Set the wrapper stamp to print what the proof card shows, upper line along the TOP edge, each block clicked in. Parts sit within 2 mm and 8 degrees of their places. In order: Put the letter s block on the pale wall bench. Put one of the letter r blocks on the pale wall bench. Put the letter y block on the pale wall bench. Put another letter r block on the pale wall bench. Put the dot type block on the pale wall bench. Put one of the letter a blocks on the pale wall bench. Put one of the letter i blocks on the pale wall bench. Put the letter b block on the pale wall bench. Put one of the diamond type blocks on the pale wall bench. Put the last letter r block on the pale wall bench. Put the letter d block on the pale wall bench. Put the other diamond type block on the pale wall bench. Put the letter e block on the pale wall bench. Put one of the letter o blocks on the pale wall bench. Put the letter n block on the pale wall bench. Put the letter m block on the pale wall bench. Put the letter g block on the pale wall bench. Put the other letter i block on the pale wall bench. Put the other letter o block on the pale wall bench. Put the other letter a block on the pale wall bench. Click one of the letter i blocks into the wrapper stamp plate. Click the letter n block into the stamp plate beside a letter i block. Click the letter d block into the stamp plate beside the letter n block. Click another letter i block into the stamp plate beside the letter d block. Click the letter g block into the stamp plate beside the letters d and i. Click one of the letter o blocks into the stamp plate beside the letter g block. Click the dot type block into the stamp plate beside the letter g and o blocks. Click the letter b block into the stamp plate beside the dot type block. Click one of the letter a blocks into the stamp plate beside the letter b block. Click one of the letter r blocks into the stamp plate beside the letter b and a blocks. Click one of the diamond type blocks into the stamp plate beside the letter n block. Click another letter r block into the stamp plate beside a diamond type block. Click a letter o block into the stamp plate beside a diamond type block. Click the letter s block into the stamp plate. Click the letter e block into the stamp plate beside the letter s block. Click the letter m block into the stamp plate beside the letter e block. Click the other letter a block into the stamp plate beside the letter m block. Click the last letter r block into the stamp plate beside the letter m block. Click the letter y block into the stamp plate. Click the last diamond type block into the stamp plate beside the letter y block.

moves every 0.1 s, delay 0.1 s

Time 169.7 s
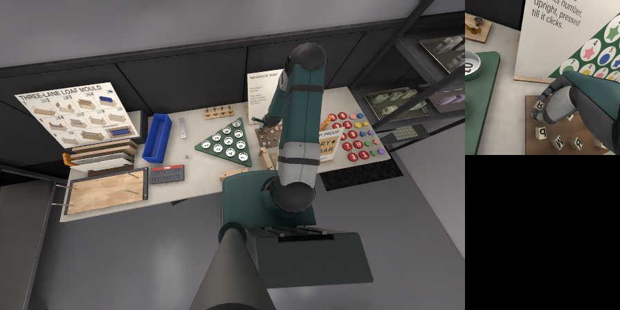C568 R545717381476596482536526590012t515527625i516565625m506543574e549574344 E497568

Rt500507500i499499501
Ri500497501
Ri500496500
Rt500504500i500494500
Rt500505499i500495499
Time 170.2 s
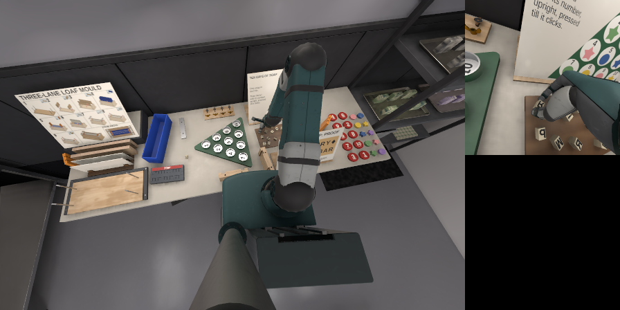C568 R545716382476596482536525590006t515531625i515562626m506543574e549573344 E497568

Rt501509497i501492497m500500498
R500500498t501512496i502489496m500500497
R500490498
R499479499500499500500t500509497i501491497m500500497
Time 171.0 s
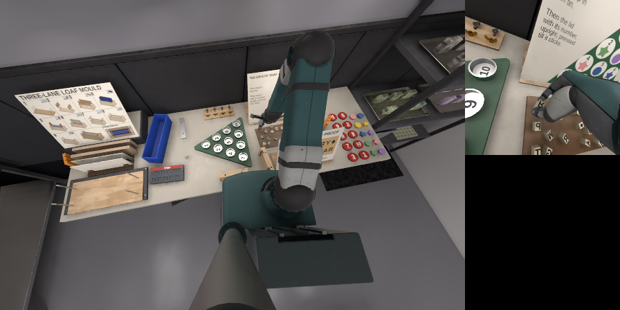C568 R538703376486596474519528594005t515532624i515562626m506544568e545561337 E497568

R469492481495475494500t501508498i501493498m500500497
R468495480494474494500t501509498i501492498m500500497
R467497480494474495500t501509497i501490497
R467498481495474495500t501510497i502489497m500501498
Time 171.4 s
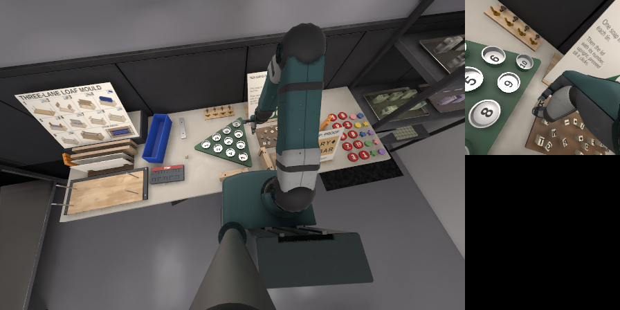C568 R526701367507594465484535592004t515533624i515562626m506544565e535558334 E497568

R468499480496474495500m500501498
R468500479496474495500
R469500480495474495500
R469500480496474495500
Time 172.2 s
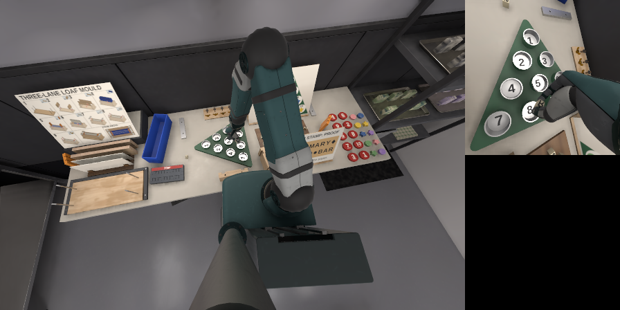C568 R504701351544586475432550554005t515533624i516562625m506545563e515557327 E497568

R472500479497474496500t501510497
R472500479497474496500
R473501480497474496500
R473501480497474496500t501508498i501491497
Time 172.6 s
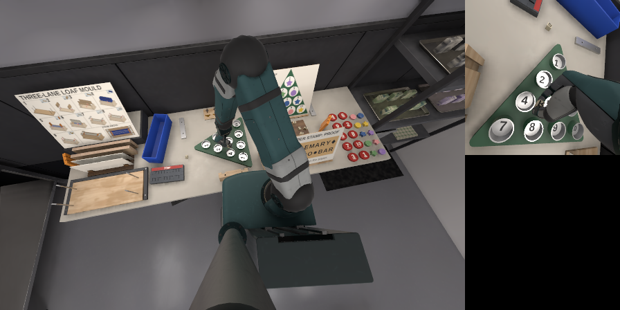C568 R491701341556582494419556516005t515534624i515562626m506545563e504558322 E497568

R473501479497473496500t501509498i501490497
R474501479497473496500t501506499i501493498
R474501479497474496500t501507498i501492498
R475501479496474497500t501504499i501495499m500500501
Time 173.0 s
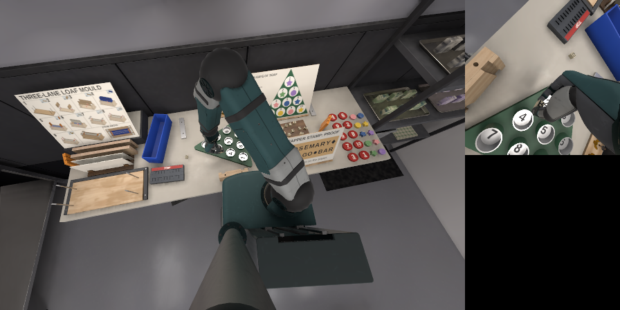C568 R479701333559579514423561480005t515533624i515562626m506545563e494559315 E497568

R475501479496474497500m500500502
R475501479496474497500i501494498
R475501480496474497500t500504499m500500502
R475502480496474497500t500505499
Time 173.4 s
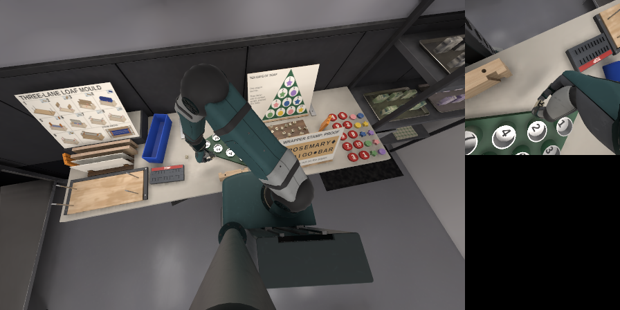C568 R470701325555578531438562452006t515532625i516562625m506545565e486562307 E497568

R475502480496473497500t500507498i501493498
R475503480496473497500t501508498i501492498m500500499
R475504479496474496500t501509497i501491497m500500498
R475505480496475496500t501510497i501490497
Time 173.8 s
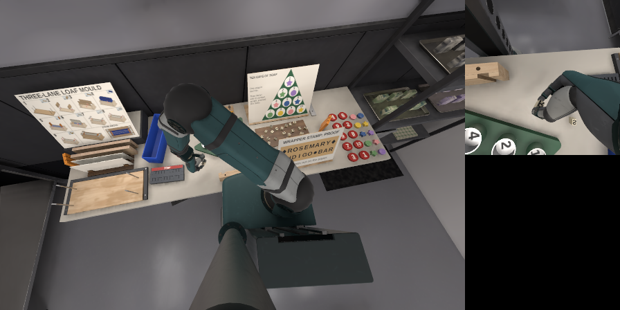C568 R458703316543578546466561428005t515533624i515562625m506545564e478566298 E497568

R476508482496477497500i502489497
R479510484496479497500
R484514487497483498500m500501499
R488517491497488498500
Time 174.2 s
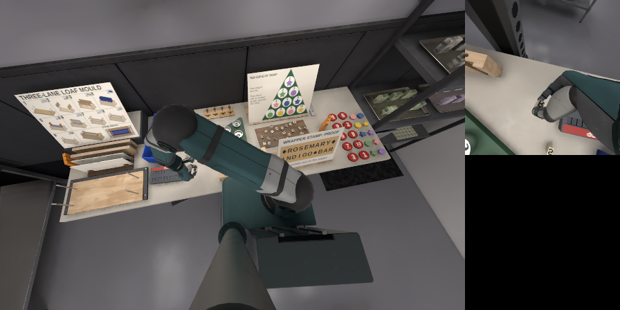C568 R448707309531579553493557418005t515533624i516561625m506545563e471573292 E497568

R493519495498493499500
R498519499
R500516501t501508498i501491497
R500512501t500505499i500494498
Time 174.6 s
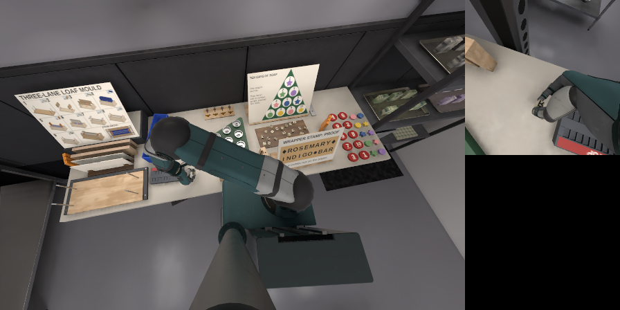C568 R446716307528579554499556417006t515533624i516561625m506546563e467580291 E497568

R501509500t501504499i500495498m500499502
R501506500i500496499m500499503
hold
R500501500m500499502
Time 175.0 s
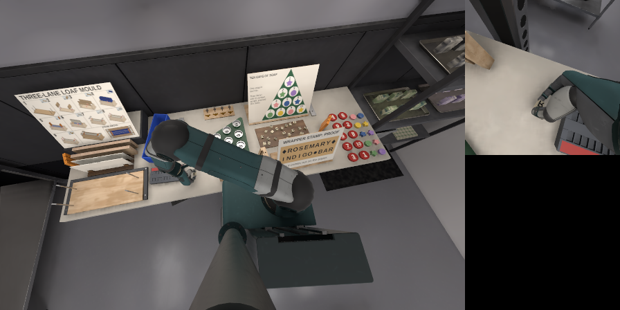C568 R446718307528579554499556417006t516532624i515562625m506544565e467583292 E497568

hold
hold
Rt500506499i501495499
Rt500507498i501494498
Rt500508498i501493498m500501499
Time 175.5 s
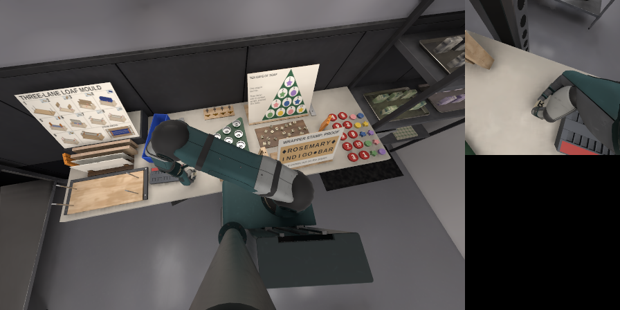C568 R446718307528579554499556417005t515532625i516561625m506544566e466583292 E497568

Ri501492498m500501498
R500500500500500500500t501506498i501494498
Rt500502500i500498500m500499500
Rt500499500i500501500m500499501
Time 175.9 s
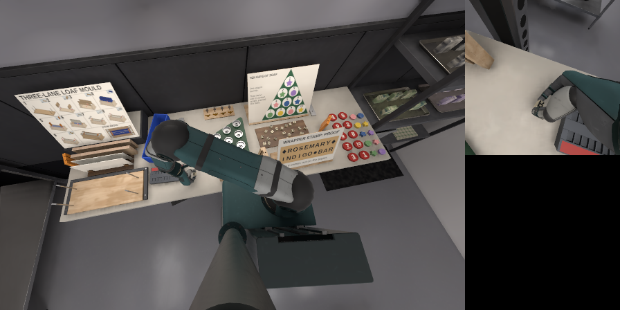C568 R446718307528579554499556417005t515532624i516561625m507545564e466583292 E497568

Rt500497500i500504500
Rt500495500i500506500m500500501
Rt500490500i499511500m500500505
Rt500492499i499513500
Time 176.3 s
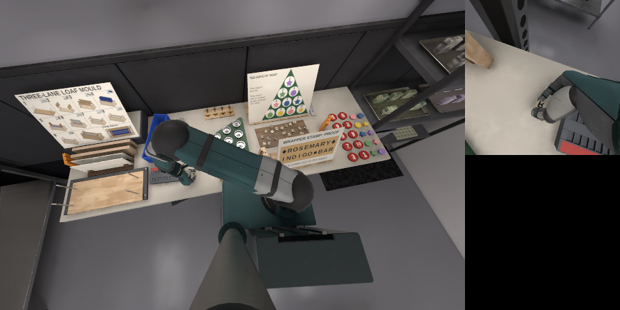C568 R446718307528579554499556417010t515528625i516563625m507544566e467583292 E497568

Rt500496500i499514501m500500503
Ri499513501m500500502
R501501500i499513501m500500502
R501500500i498514502
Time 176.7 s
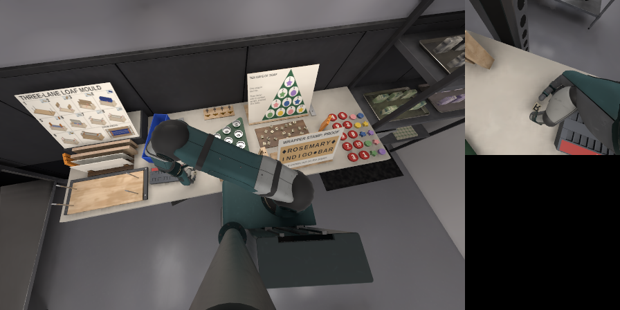C568 R446718307528579554499556417018t515522625i516568624m507543571e467582292 E497568

R501490500i498515502m500500502
R502480501m500500503
R511472508499501499500i499505501
R522469516498502498500i501493500
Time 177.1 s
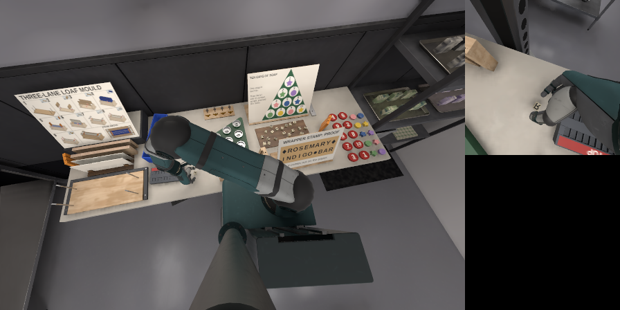C568 R448710309529580553499556417025t515522625i514582626m507543574e470576293 E497568

R533474524497503497500i501490500
R540483529496504496500
R543489529495505496500
R545492528495505497500
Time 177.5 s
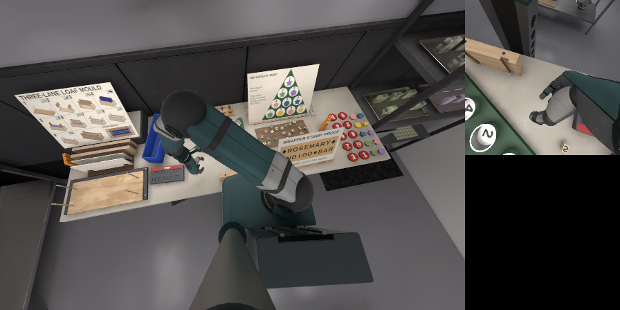C568 R464702321535581547497551414020t515522625i515572626m507543574e479567303 E497568

R546493527495505498500
R546494526494506498500
R546496525494507498500
R546496525494507499500
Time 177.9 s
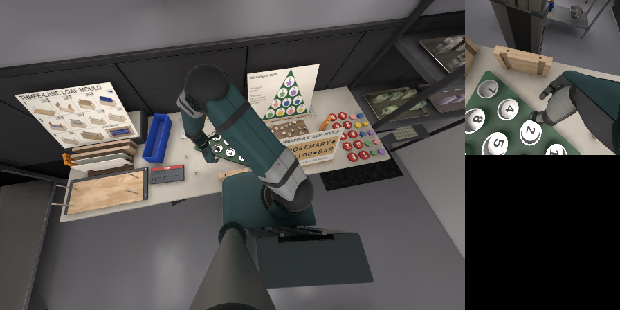C568 R486699333541584537490544411020t515522625i515572626m507543574e491564316 E497568

R546496524494507500500
R547497522494508500500
R548498521494508501500
R548498521494508502500
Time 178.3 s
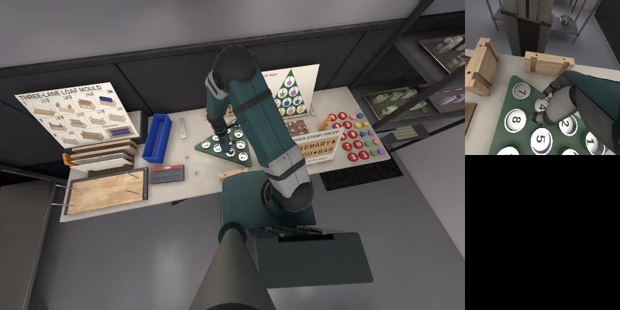C568 R507698344543587524480535409020t515522625i515572626m507543574e507563328 E497568

R549498520494508503500
R549498520495508503500
R549499519495508504500
R549499518496508504500
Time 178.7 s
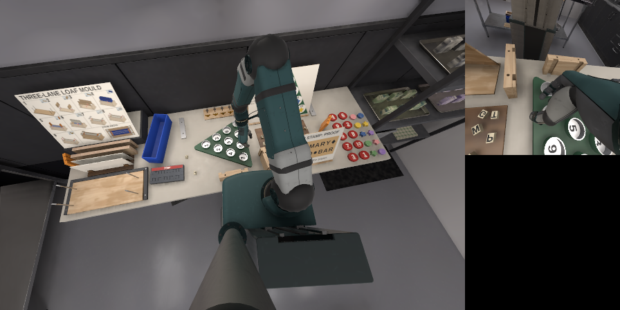C568 R530697353540591511467525409020t515522625i515572626m507543574e525564337 E497568

R550499516496508505500
R551500516497507505500
R551501515498507506500
R551502514498506506500
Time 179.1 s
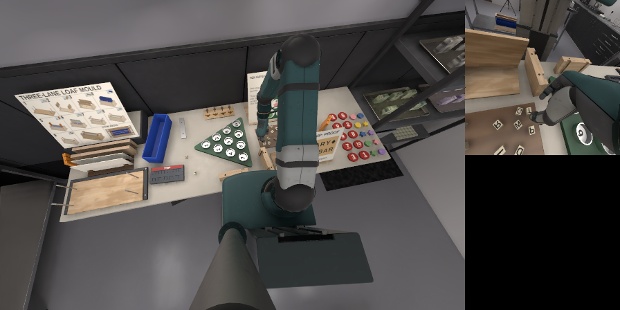C568 R556697360531595501454516413020t515522625i515572626m507543574e545567341 E497568

R551503513498506506500
R552504512499505506500
R552505512500504506500
R551507511501504506500
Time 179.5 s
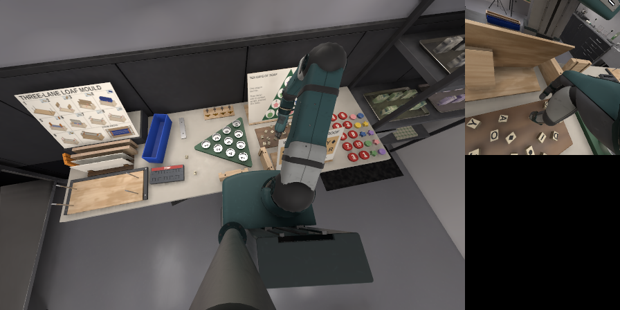C568 R577699364522597498446510416020t515522625i515572626m507543574e564574342 E497568

R547510508501503505500
R542512507501503505500
R532512505501502504500
R523512504502501502500
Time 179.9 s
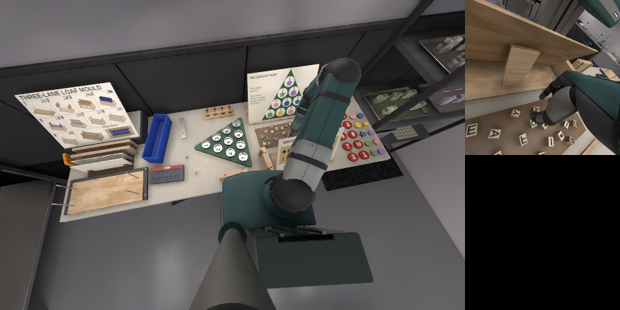C568 R597704367513599498442506419020t515522625i515572626m507543574e577583341 E497568

R514511503502501501500
R508511502
R504509501
R502508500
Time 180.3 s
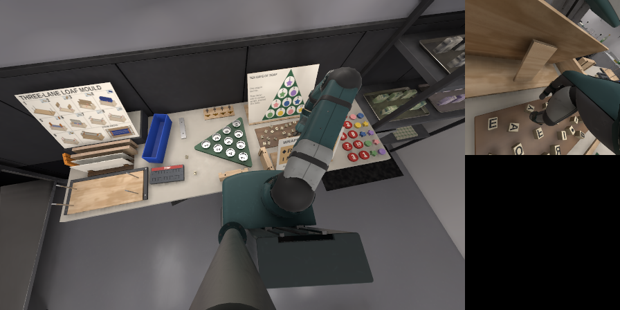C568 R600708368513599499441507419020t515522625i515572626m507543574e581588341 E497568

hold
hold
hold
hold
hold
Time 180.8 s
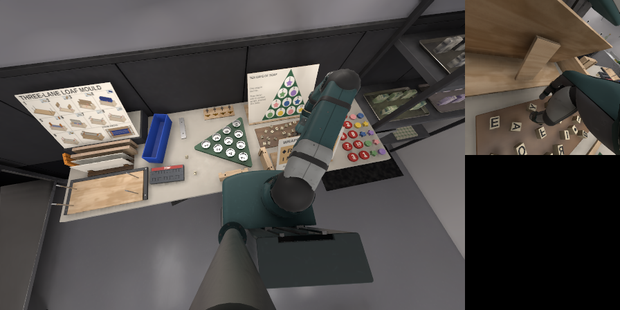C568 R601709368513599499441507419020t515522625i515572626m507543574e581589341 E497568

R500507500500499501500t500503499i500496499
R501513499t501507498i501492498m500500499
R501513499t500502499i500497499m499500500
R500510500t500503499i500496499m500500499
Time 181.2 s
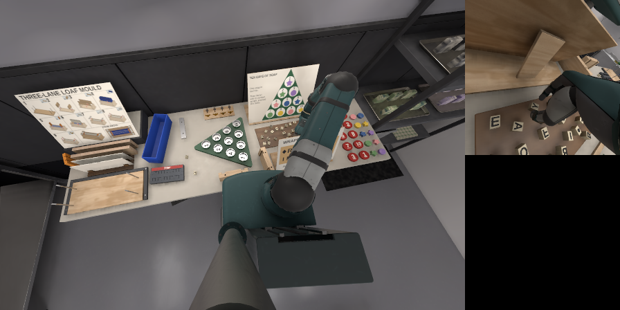C568 R601714368512599499442506419013t515527623i516567624m506543574e582593342 E497568

R499509500t500506499i500494499m500500497
R500506500t501508499i501492499
R500503500m500500497
Rt500496501i500504501m500500503
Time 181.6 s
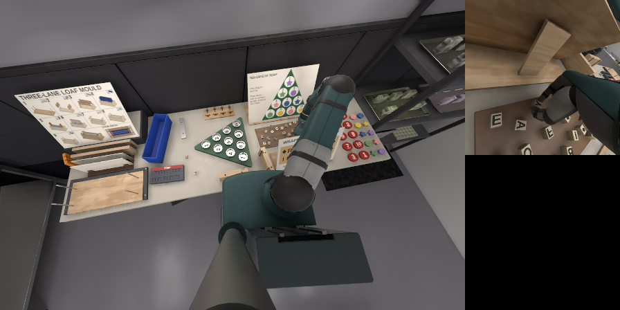C568 R601716368512599499442506419004t516533623i516560624m507543570e582595342 E497568

Rt499494502i499507502m500500502
Rt499494502m500500502
Rm500500502
Ri499500500
Rt500501500
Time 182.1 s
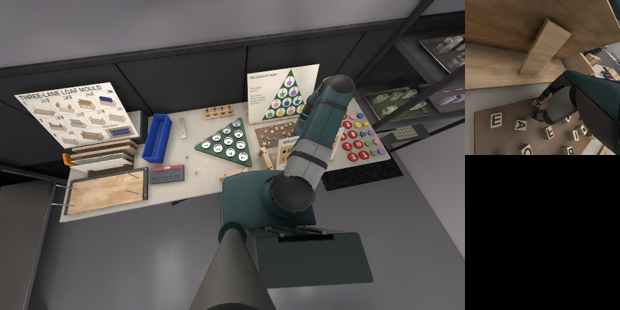C568 R601716368512599499442506419013t515527625i515567626m507543574e582595342 E497568

Ri500499500
Rt500507500i501494500
hold
Rt500506500i500494500
Rt500506500i500494500
Rt500505500i500494500
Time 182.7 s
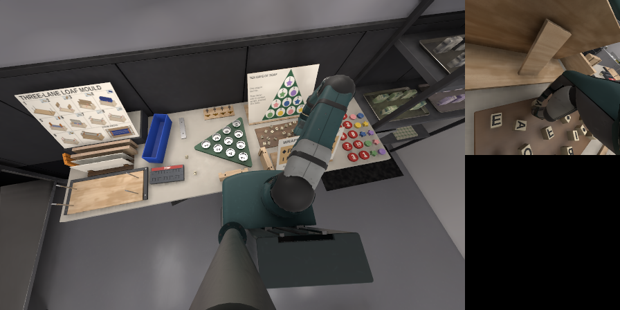C568 R601716368512599499442506419003t515533625i515561626m507543575e582595342 E497568

Rt500503499i500497499
Rt500506497i501493497m500500498
Rt501510496i502490496m500500497
R501499500t501511496i502489496
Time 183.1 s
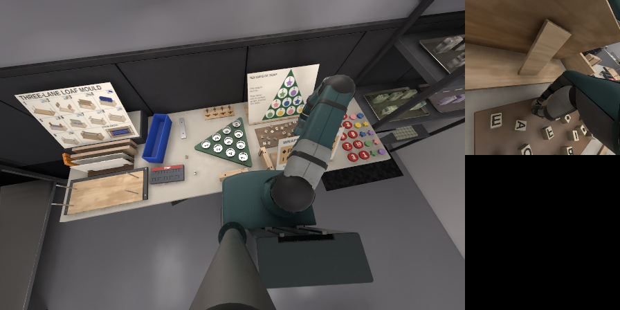C568 R601716368512599499442506419002t515534624i516559626m507543574e582595342 E497568

R500489500m500500497
R498478500500499500500m500500497
R487470500500497500500m500500497
R474468500499494501500m500500497
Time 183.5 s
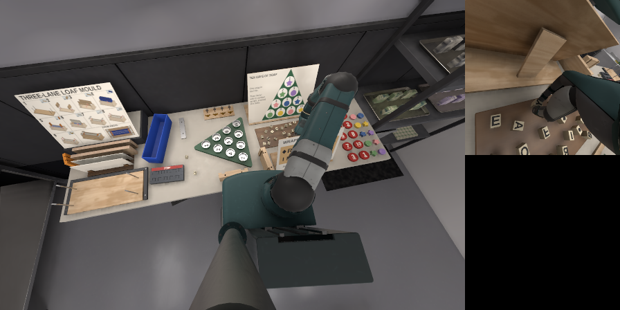C568 R598708368512599500444507418001t515535624i516559625m507543570e579587341 E497568

R460474498499491501500
R451482496499488501500m500500497
R447488494498487501500
R447492492498487501500m500500497
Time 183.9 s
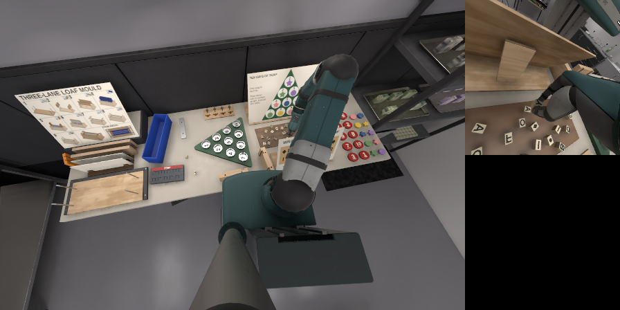C568 R581699367511599501456505410001t515535624i516559625m507543567e565575342 E497568

R448495490499486500500
R448497488499486500500
R449498487499485500500m500501498
R450498486500484500500
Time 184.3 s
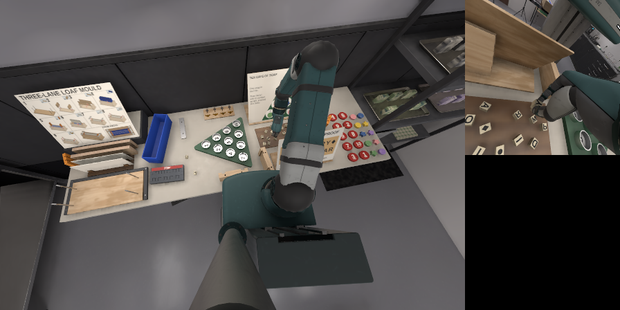C568 R557697362512599501476504403001t515535624i516559625m507544565e548569342 E497568

R450499484500484500500
R450500482500483500500
R451501481500483500500
R452501481500483500500
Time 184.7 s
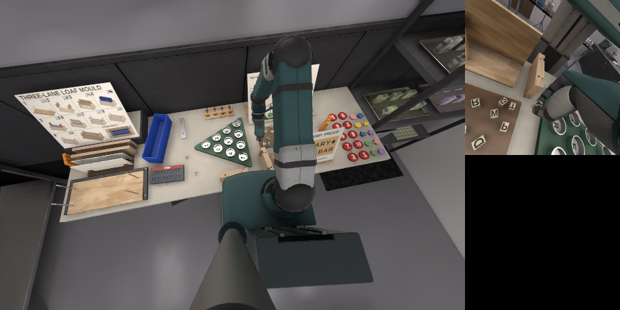C568 R534697354512599504501504400002t515535624i516559625m507545563e528566339 E497568

R453502480500482500500
R453502478500482500500
R453502477500481500500
R454503477500481501500
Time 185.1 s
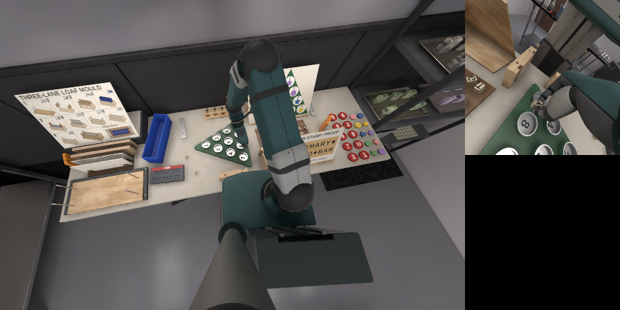C568 R509698343511599508531505405002t515535624i516559625m507545563e509565331 E497568

R455504475500481501500
R455504474500481500500
R456504473500482500500
R457505472499482501500
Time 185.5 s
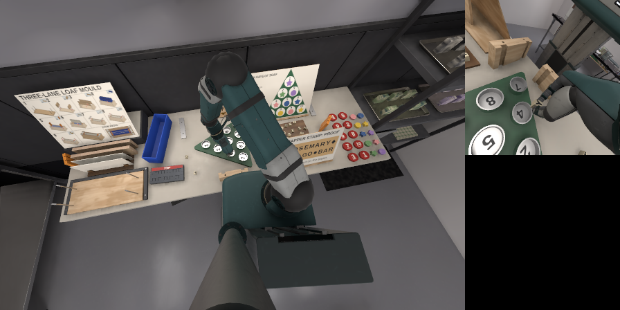C568 R491699332509599511554505416002t515535624i516559625m507545563e492567319 E497568

R458506471499481501500
R459507469499482501500
R460510468499482501500
R463513469499483501500
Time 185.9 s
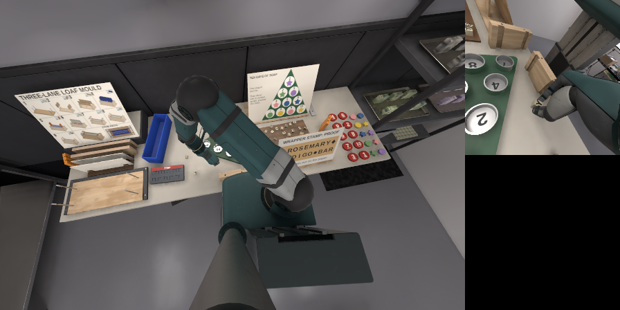C568 R470703316505599512577504437002t515535624i516559625m507545563e478571305 E497568

R472517475498486500500
R481521482498490500500
R490522492499495501500
R497520499
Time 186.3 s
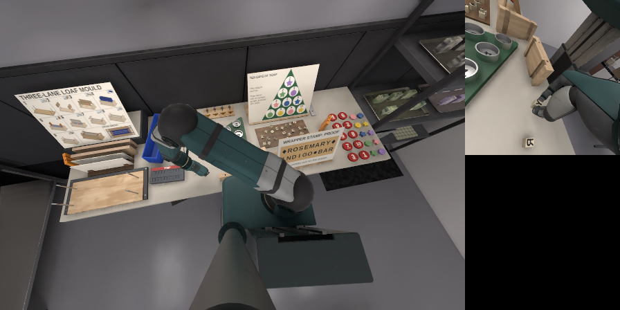C568 R460710307503599511586503449002t515535624i516559625m507545563e470580297 E497568

R501516501
R501512501
R501509501
R500506501
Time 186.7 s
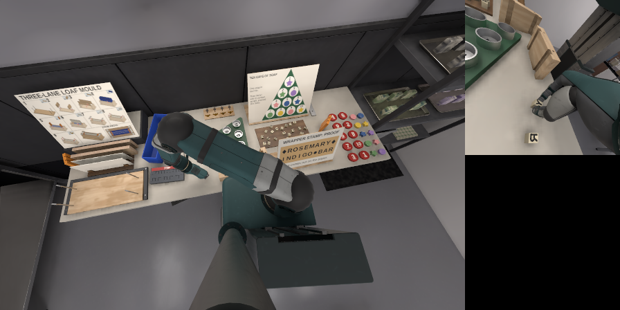C568 R460717307503599511586503450002t515535624i516559625m507545563e468585298 E497568

R500503500
hold
hold
R500500500
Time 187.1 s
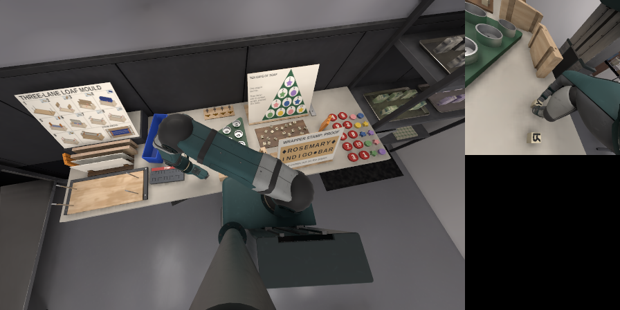C568 R460718307503599511586503450002t515535624i516559625m507545563e468585298 E497568

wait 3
Rt501505499i501495499
Rt500499500i500499500
Rt500498500i500502500
Rt500496500i500504500
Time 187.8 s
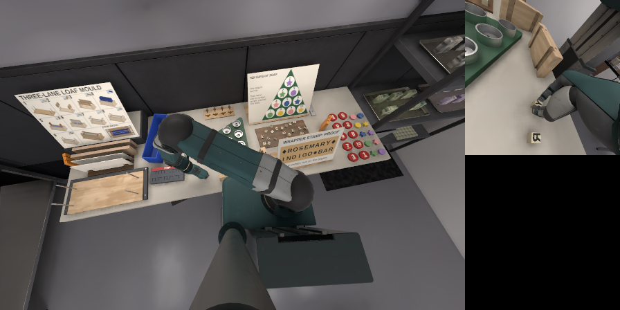C568 R460718307503599511586503450004t515533624i516560626m507545563e468585298 E497568

Rt500490500i500511500m500500502
Rt500489500i499511500m500497504
Rt500492500i499508500m500499507
Rt500497500m499500506
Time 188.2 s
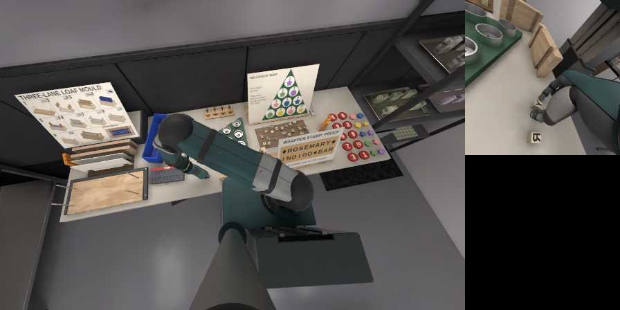C568 R460718307503599511586503450019t515523624i515571626m507543568e468585298 E497568

Ri500500499m499501506
Rm500501505
R500494500i500499500m500500502
R500484500m500500502
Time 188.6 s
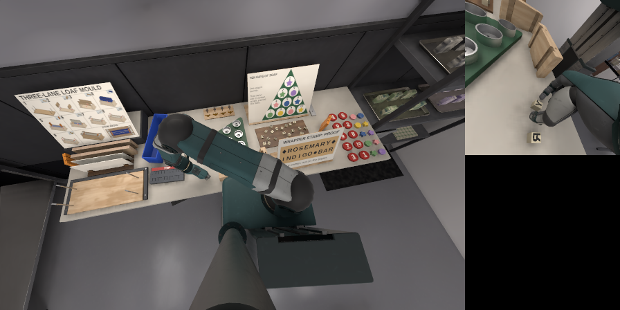C568 R460717307502599511586503450020t515522624i515571625m506544573e468585298 E497568

R504475504500502499500
R510470511501507498500
R517473520502512498500
R523483527503516497500
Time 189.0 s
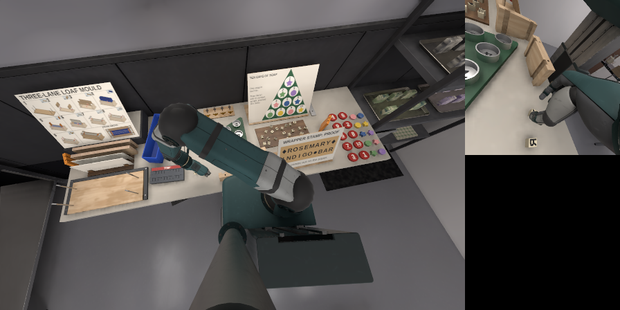C568 R466705313506599513579503439020t515522624i515571626m506543574e474575301 E497568

R528491530503518497500
R531495530502518497500
R533497529502518497500
R535498528502518497500
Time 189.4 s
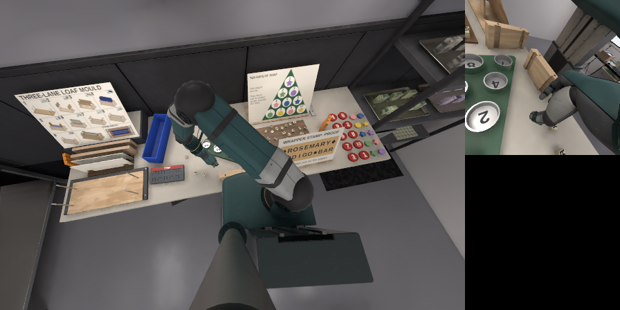C568 R480703327514598513559503420020t515522624i515571626m506543574e483572314 E497568

R536498527502518498500
R538499526502518498500
R539499525501518498500
R539499525501518498500
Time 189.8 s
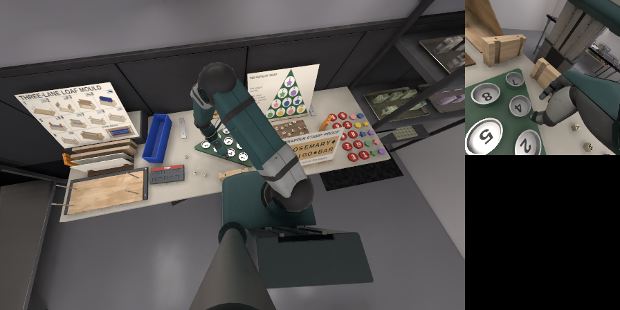C568 R495702338519598511538503408020t515522624i515571626m506543574e496572327 E497568

R540499524502518498500
R541499522502518499500
R542498521502518499500
R543498520501518498500
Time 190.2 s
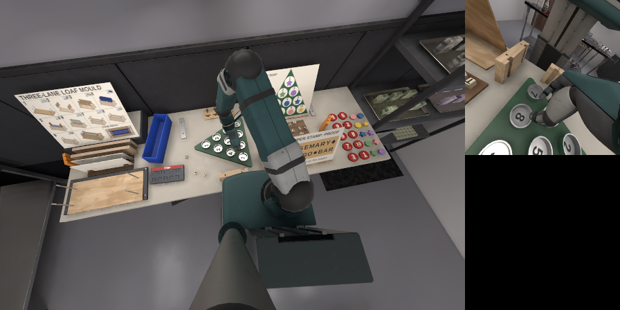C568 R514702348522597507511504401020t515522624i515571626m506543574e512571337 E497568

R543498520501518498500
R543499519502518498500
R544499517502518498500
R544499516502518498500
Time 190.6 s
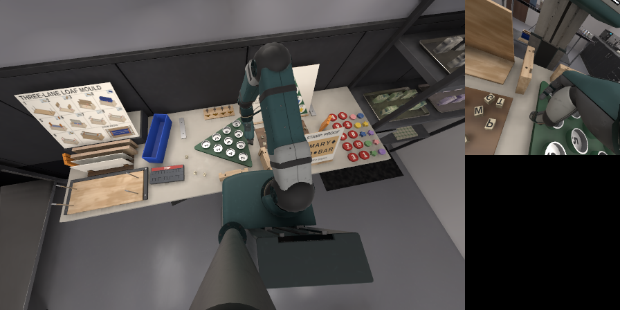C568 R535701357526597502483506402020t515522624i515571626m506543574e530572343 E497568

R544500515502518497500
R544501514502518497500
R542502512502517497500
R537504510501515497500
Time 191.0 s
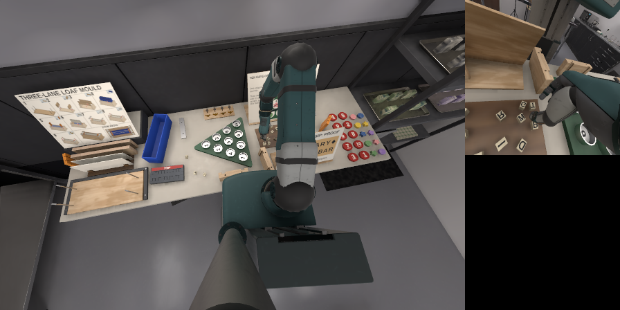C568 R555701363529596497458510410020t515522624i515571626m506543574e547575345 E497568

R529507507501513497500
R521509506501510497500
R514509504501507498500
R509510502500505498500
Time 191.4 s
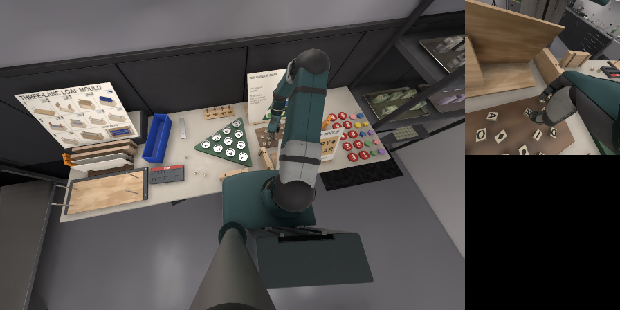C568 R566705366531595493444512418020t515522624i515571626m506543574e555579346 E497568

R505510501
R501508501
R500505501501500500500
hold
